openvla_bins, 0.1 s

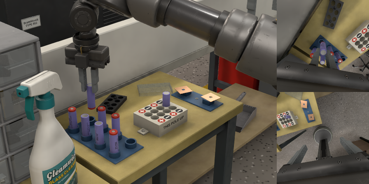R 347 -226 1234, 2 89 46, 74 -32 59, 110. L -136 -13 1241, 1 89 46, 95 13 -28, 21. Camera 681, -2 -89 -46

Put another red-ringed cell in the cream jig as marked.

128 128 128 128 128 128 255 142 122 126 128 124 126 37
